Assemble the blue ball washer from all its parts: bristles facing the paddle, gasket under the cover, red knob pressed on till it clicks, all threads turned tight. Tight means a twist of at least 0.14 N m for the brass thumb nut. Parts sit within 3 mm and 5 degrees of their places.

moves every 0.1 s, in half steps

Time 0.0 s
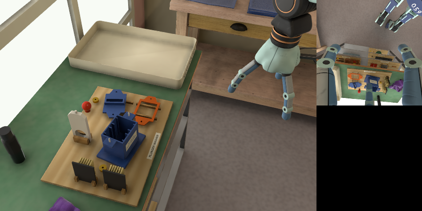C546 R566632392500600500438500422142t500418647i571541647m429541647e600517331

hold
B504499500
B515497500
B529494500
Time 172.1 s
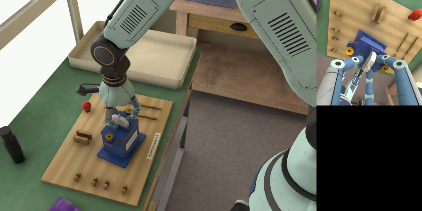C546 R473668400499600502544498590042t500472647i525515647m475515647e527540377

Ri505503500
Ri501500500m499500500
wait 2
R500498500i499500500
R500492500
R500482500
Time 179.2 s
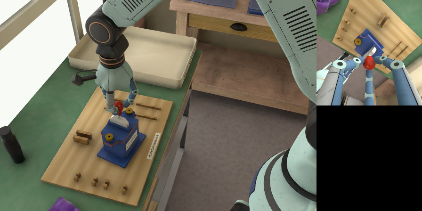C546 R473653400500600500519500598026t500479646i518510647m482510647e534534375

hold
hold
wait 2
R500510503500500503500i488495494m510493495
R502516504500500507500
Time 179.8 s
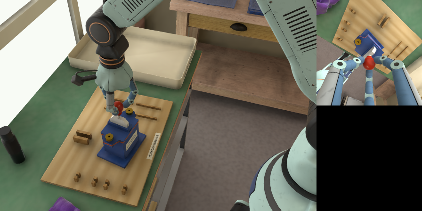C546 R473654400499600501519500598026t500479646i518510647m482510647e534534375

R502512504
R500504500
Ri490494495m512495495
R500504500
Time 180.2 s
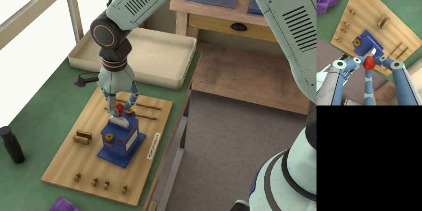C546 R473656400497600500519500598026t500479646i517511646m481509647e534534375

R500508500
R500510500
R500510500
R500508500
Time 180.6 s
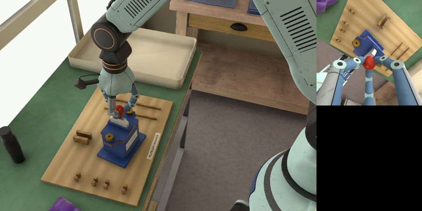C546 R473658400497600500519500598026t500479646i518511646m481510647e533535376

R500504500
hold
hold
hold
R500508500t500516492i479487487m522489487
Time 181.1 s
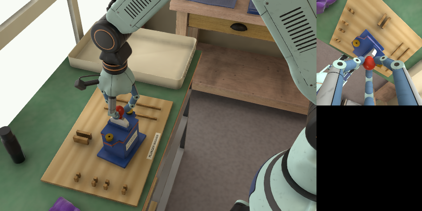C546 R473658400497600500519500598026t500479646i518511646m481510646e533535376

R500514500t500527484i467480475m534482475
R500516500t500532479i461477466m539478467
R500522500
R500526500m538478467
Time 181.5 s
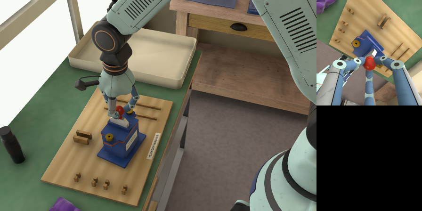C546 R473659400496600501519500598024t500481645i517511646m483510645e532536376

R500530500
hold
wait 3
R500520500
R502512501
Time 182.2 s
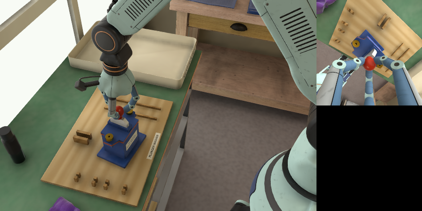C546 R473659400496600501519500598024t500481645i517510645m483509645e532536376

R500506500
R500498500
R500492500
R500486500
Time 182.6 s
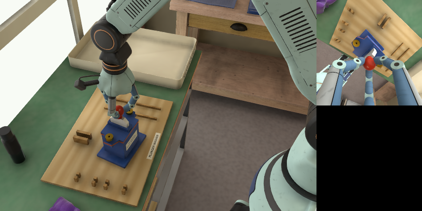C546 R473658400497600500519500598023t500481645i517510646m483509645e533535376

R500484500
R500488500
R500494500
hold
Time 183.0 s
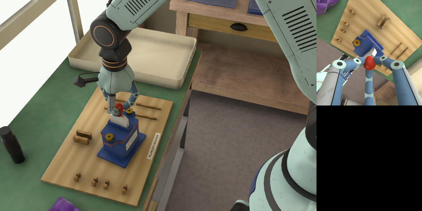C546 R473656400497600500519500598023t500481645i517510646m483509645e534534375

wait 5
R500504500
R500512500
R500514500
R500512500
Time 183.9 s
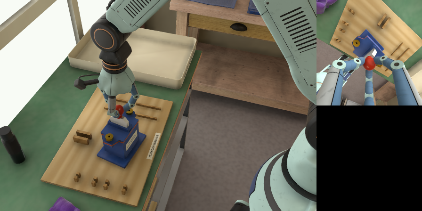C546 R473658400497600500519500598023t500481645i517510646m483509645e533535376

R501508498
hold
R500502500
hold
Rt500524487i469482477m531483478
Rt500509496i488493494m512493494
Rt500499500i501500500m499500500
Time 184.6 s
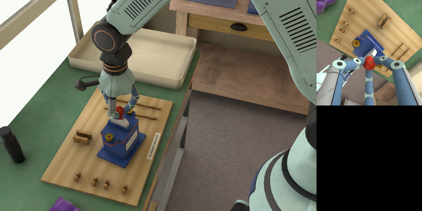C546 R473659400497600500519500598024t500480645i517511646m482509645e533535376

Rt500497500i502501500m498501500
Rt500496500i504502500m497502500
Rt500482500i516509500m485510500
Rt500472500i525514499m476515500
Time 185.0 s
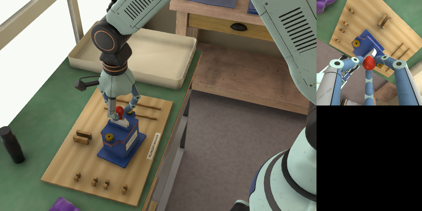C546 R473659400497600500519500598038t500472645i523514646m477513646e532536376

Rt500481501i517510500m482511501
Rt500493501i508504501m492505501
Ri501500501
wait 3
R500498500
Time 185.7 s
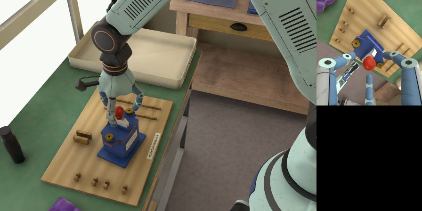C546 R473659400497600500519500598076t500454647i540523647m460523647e532536376

R500494500
R500482500
R500464500
R500432500500500497500
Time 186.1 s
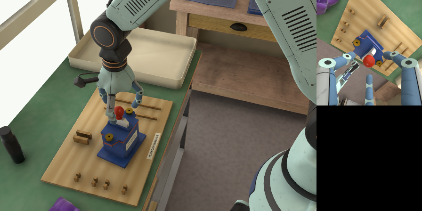C546 R473655400497600500519500598076t500454647i540523647m460523647e535534375

R500410500499500494500
R500420500499500494500
R500448500
R499474502
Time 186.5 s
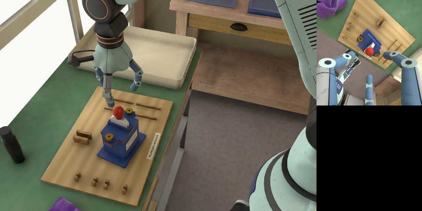C546 R473639400500600500519500598076t500454647i540523647m460523647e541529372

hold
hold
hold
hold
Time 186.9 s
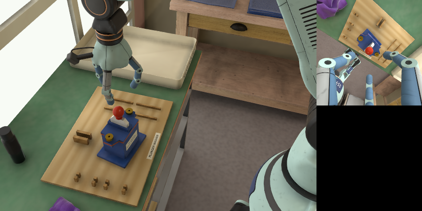C546 R473638400500600500519500598076t500454647i540523647m460523647e541529372

hold
hold
hold
hold
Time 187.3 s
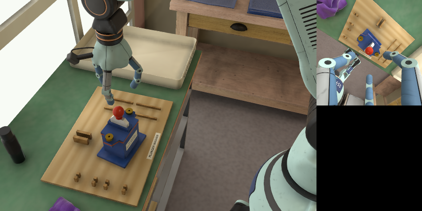C546 R473638400500600500519500598076t500454647i540523647m460523647e541529372

done
